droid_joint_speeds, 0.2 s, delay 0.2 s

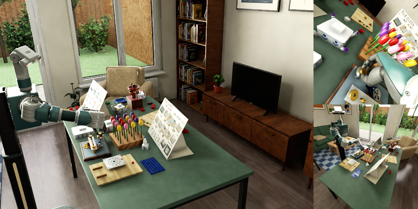R joints 74 17 -104 110 33 -83 102, 462 84 843, -2 2 -100, 100 2 -1, 14, tips 14 32 124, 23 61 125, 6 60 124, -10 40 63, -21 39 56. Torso joints 705. Base. Camera 90 -1713 1787, 39 84 -38, 90 -43 -4

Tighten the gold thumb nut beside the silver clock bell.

[-0.20, -0.28, 0.27, -0.41, 0.18, -0.62, 0.66, 1.00, 0.000, 0.000, 0.000, 0.000, 0.000, 0.000, 0.000, 0.000, 0.000, 0.000, 0.000, -0.005, 0.004, 0.005, -0.008, -0.001, 0.000, 0.000, 0.00]
